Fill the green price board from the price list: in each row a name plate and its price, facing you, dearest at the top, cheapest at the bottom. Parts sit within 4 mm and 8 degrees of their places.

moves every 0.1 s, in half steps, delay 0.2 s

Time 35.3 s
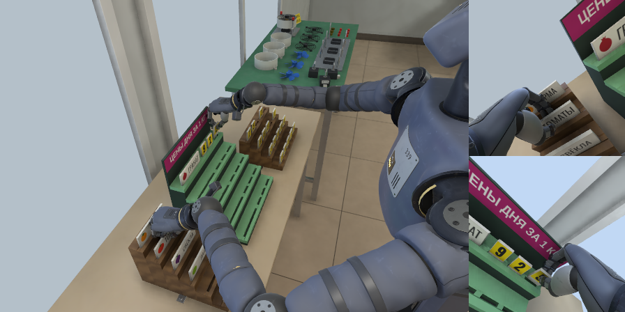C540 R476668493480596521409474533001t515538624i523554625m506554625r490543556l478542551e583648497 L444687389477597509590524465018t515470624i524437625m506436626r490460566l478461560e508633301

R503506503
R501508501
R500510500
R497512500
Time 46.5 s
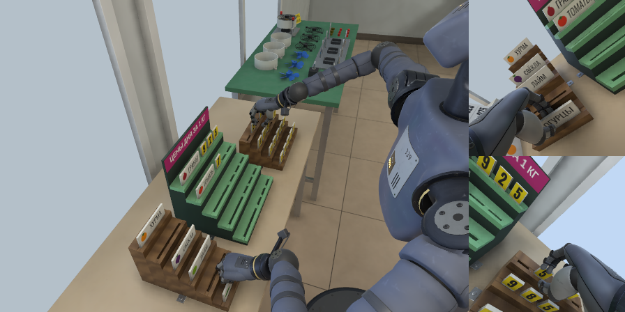C540 R521690529481597517409476533019t515530624i524563625m507564625r490540566l478539559e625613511 L488717371478597509590524465019t515471624i524437625m506437626r490459566l478461559e520644283

R521542535
R509540516 L500500500
R501534504
R499520499
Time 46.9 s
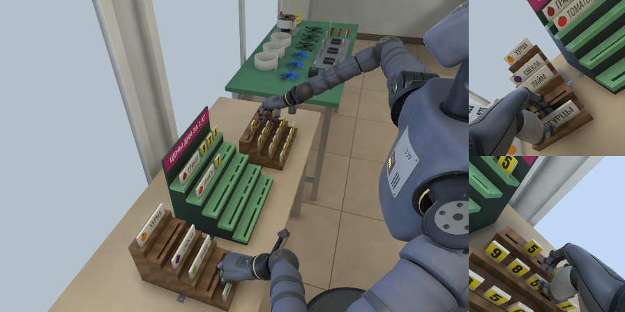C540 R528699540482596519408476533019t515530624i524563625m507564625r490540566l478539559e625615511 L488717371478597509591524465019t515471624i524437625m506437626r490459566l478461559e520644283

hold
hold
hold
hold
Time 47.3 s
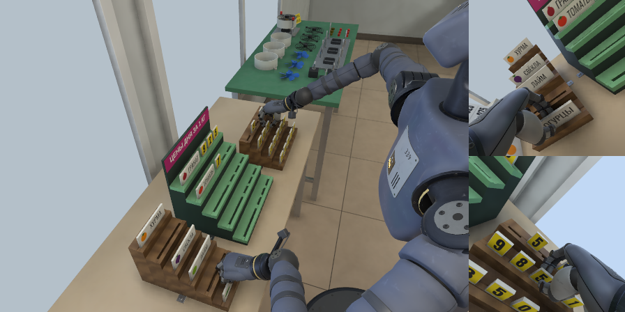C540 R528702540482596519408476533019t515530624i524563625m507564625r490540566l478539559e625618511 L488717371478597509591524465019t515471624i524437625m506437626r490459566l478461559e520644283

R500500500500500497500t500503500i500497500m500496500
R500498500499500496500i500496500
R499498501497500494500t500504500m500495500
R499500501496502493500i500496500m500495500
R497500500498502491500t500503500i500496500m500495500
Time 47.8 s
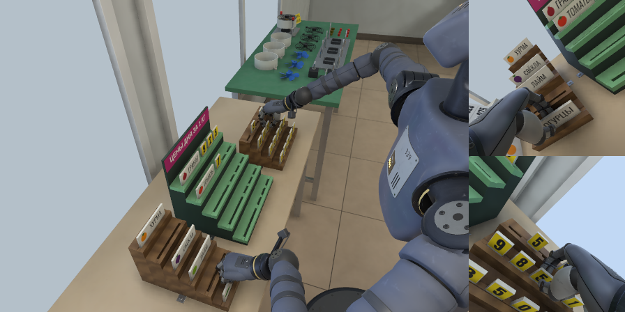C540 R528702541484597519408479533013t515532624i524561625m507560625r490540566l478539559e625618511 L488717371478597509591524465019t515471624i524437625m506437626r490459566l478461559e520644283

R500496500498500491500t500503500i500496500m500495500
R500484500t500503500i500495500m500495500
R500468500t500503500i500495500m500495500
R493446495t500499500i500495500m499500500
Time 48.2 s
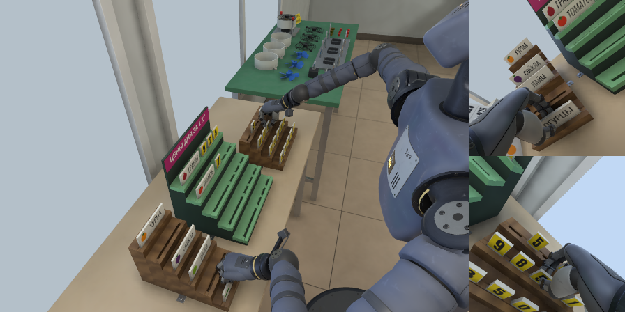C540 R528702541490598517407485534005t515535624i524556625m507555625r490540566l478539559e624617511 L488717371478597509591524465019t515471624i524437625m506437626r490459566l478461559e520644283

R482428492t500504499i499499499m499498499
R464422479499500499500t501513496i498497498m499495497r500501498l501500498
R448422464t502520493i498495497m499491495r500500497
R436434448499500499500t502520493i498492497m500491495l501500497
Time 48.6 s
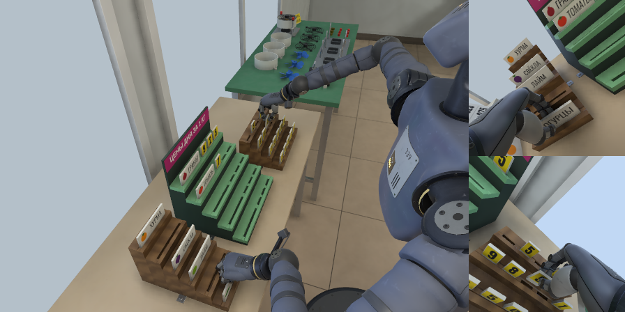C540 R526689539490598517407485534004t515535624i524553625m506553626r490540566l478539559e624612512 L488717371478597509590524465019t515471624i524437625m506437626r490459566l478461559e520644283

R432448435i498491496m500490495r500500497
R434464422500500497500r500500497l501500497
R437474417
R439484413m498490495r500500497l500500498
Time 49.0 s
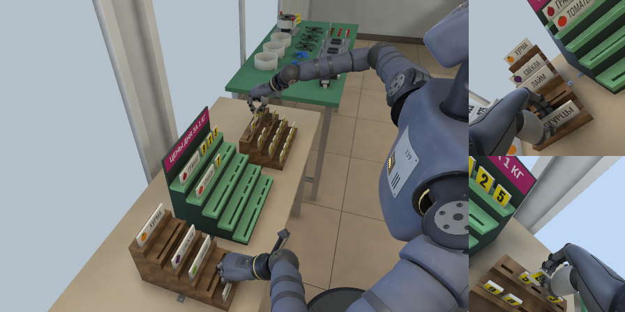C540 R512676527491598516407486534001t515537624i524553625m507553625r490540562l479539556e617623511 L488717371478597509591524465019t515471624i524437625m506437626r490459566l478461559e520644283

R441492410l500500498e431554484
R446498406499500499500
R449502406r500501498l500501498
R450508405
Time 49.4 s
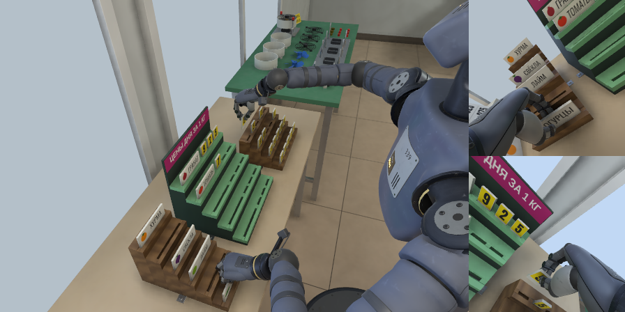C540 R499673508492598516407487534001t515537624i524554625m507553625r490540559l479539554e602635508 L488717371478597509590524465019t515471624i524437625m506437626r490459566l478461559e520645283

R450512405
R454514409r499501498l500501499
R459516420500500497500
R471522445
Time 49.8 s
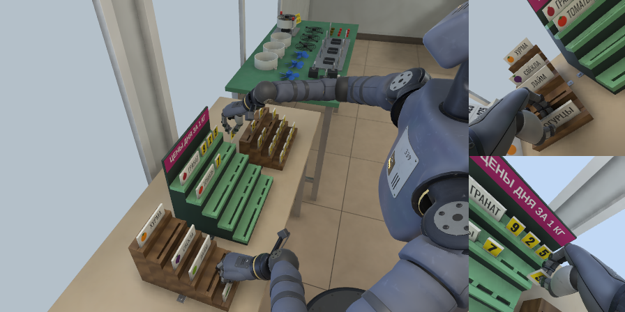C540 R488675487493599515407488534001t515537624i523554625m507553625r490541558l479540552e586646500 L488717371478597509591524465019t515471624i524437625m506437626r490459566l478461559e520645283

R483522472i498492497r500502499l500501499
R495516491
R500504497499500501500
hold
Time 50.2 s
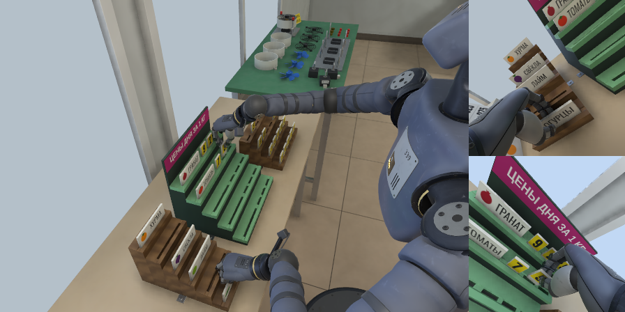C540 R482679477494599516407489534001t515537624i523554625m507553625r490542556l478542551e580650495 L488717371478597509591524465019t515471624i524437625m506437626r490459566l478461559e520645283

hold
R497504503500494497500
R494506505499488493500
R496508504
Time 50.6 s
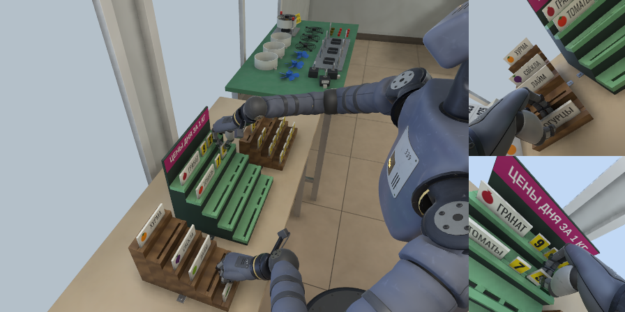C540 R482679476494599515407489534001t515538624i523554625m507553625r490543556l478542551e580649495 L488717371478597509590524465019t515471624i524437625m506437626r490459566l478461559e520645283

R499508501
R501510499
R501512499
R500516500
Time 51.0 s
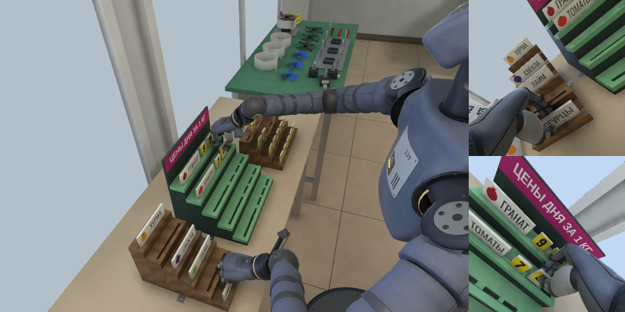C540 R481681477496599514405492530001t515538624i523554625m507553625r490543556l478542551e580649495 L488717371478597509591524465019t515471624i524437625m506437626r490459566l478461559e520645283

R500516500
R500510500
hold
hold
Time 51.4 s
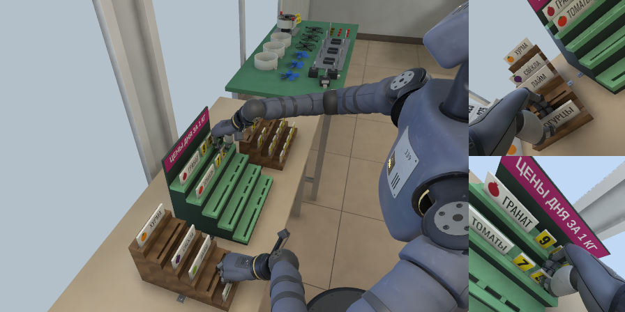C540 R481684477496599514405492530001t515538624i523554625m507553625r490543556l478542551e580650494 L488717371478597509591524465019t515471624i524437625m506437626r490459566l478461559e520645283

R500502500501500504500t500509497i499496499m499495498
R503502500504502510500t500499500i500499500m500499500
R504500499506506519500t500498500i500502500m500501500e522504507
R504496499509506524500t500497500i500503500m500503500
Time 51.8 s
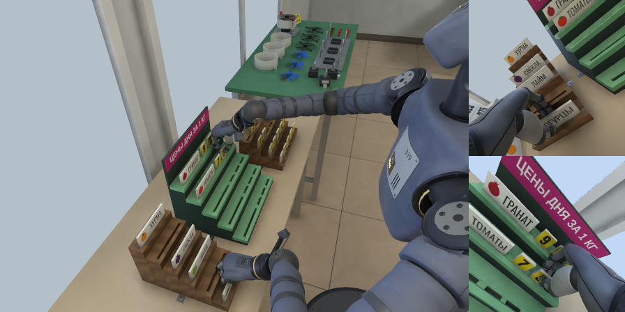C540 R481684477494599515405489530002t515537624i523554625m506553626r490543556l478542551e582651495 L488717371478597509591524465019t515471624i524437625m506437626r490459566l478461559e520645283

R503480500505504517500t500497500i500504500m500504500
R507464507t500494500i500507500m500510499r500499502l500499501
R518470532t500496500i500506500r500497503l501497503
R534490561i500505500m500506500r500499505l500499504
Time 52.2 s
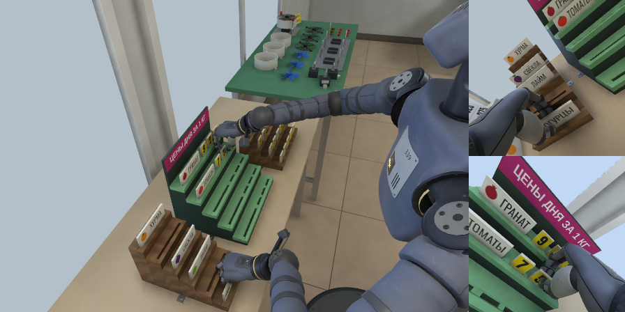C540 R482681477482596520409476532009t515533624i523557625m507556626r490543556l478542551e585651496 L488717371478597509591524465019t515471624i524437625m506437626r490459566l478461559e520645283

R546504583499500501500r500499504l500499503
R554514594r500501505l501499506
R555516599497500500500r500499505
R554516597497500500500
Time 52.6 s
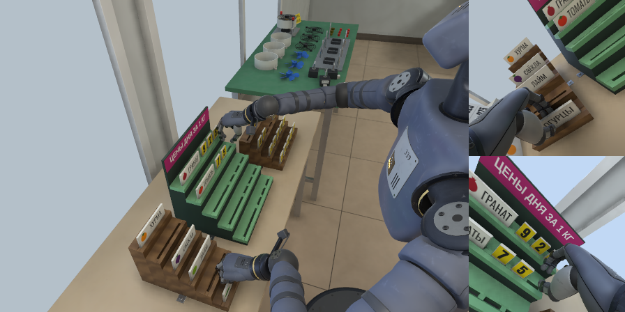C540 R490679491481596519409476533019t515530624i523563625m507564625r490541561l478540555e599644504 L488717371478597509591524465019t515471624i524437625m506437626r490459566l478461559e520645283

R553518596499500501500r500499503
R551520597499500501500
R551518597
R550520593499500501500
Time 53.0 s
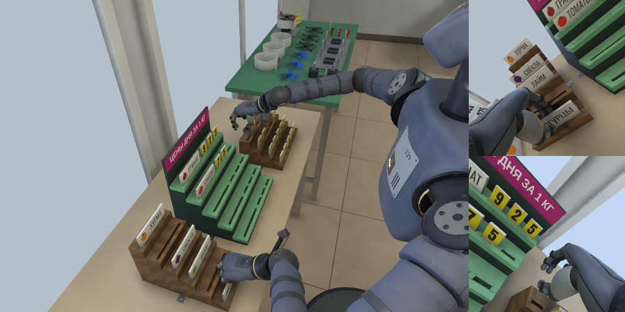C540 R501683513481597518409476533019t515530624i523563625m507564626r490540566l479539559e614632509 L488717371478597509591524465019t515471624i524437625m506437626r490459566l478461559e520645283

R540528570
R526534546
R512538522
R504536507
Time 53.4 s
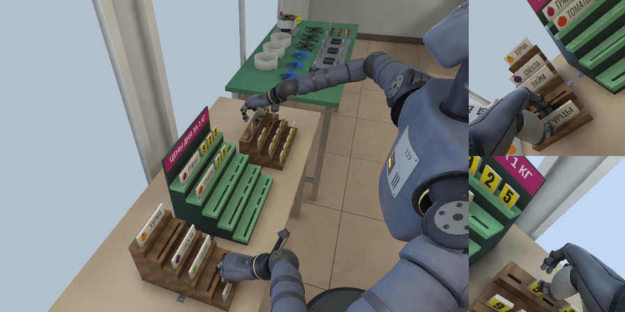C540 R511689530480597517409476533019t515530624i523563625m507564626r490540566l479539559e620625511 L488717371478597509590524465019t515471624i524437625m506437626r490459566l478461559e520645283

R500522500e496508498
hold
hold
hold
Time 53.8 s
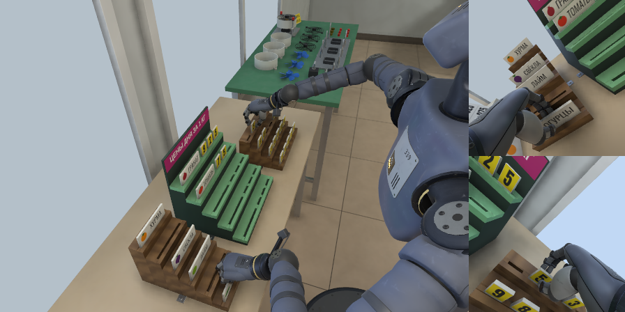C540 R512695532480597517409476533019t515530624i523563625m507564626r490540566l479539559e619626510 L488717371478597509591524465019t515471624i524437625m506437626r490459566l478461559e520644283

R500500497497500497500t500504500i500496500m500495500
R499500499496500496500i500495500
R499498501496502493500t500504500m500494500
R499498501496502493500t500504500i500495500m500494500
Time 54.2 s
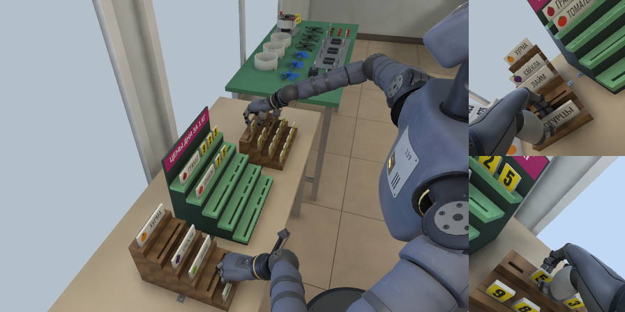C540 R512695532481597516408477533015t515531624i523562625m507562626r490540566l479539559e618626510 L488717371478597509590524465019t515471624i524437625m506437626r490459566l478461559e520645283

R499500501496500493500t500504500i500495500m500494500
R500498500498500491500i500495500m500494499
R499484499t500504500i500495500m500495499
R499472496499500499500t500503499i500498499m499498499
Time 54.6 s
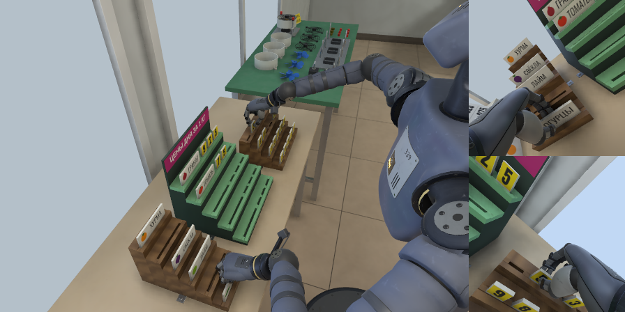C540 R512695532487598513408483534005t515536624i523556626m507555626r490540566l479539559e617627510 L488717371478597509591524465019t515471624i524437625m506437626r490459566l478461559e520645283

R491460484499500499500t501511496i499496498m499495497r500500498l500501499
R480458467t502519492i498493496m499492495r500500497l500500497
R466462439t502520492i498492496m499491495l501500497
R454468420500500497500i498491497r500500497l501500497
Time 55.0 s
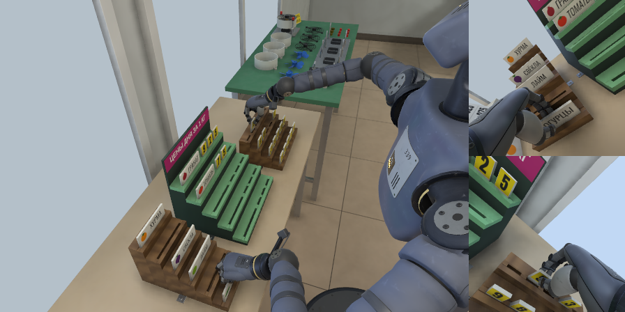C540 R510688530489599512407485535002t515537624i524554625m506553625r490540565l479539559e616625511 L488717371478597509590524465019t515471624i524437625m506437626r490459566l478461559e520645283

R447472413i498491497r500500497l501501497
R446474411499500499500
R447474410499500499500r500500497l500500498
R448476412500500497500l500500498e430534480
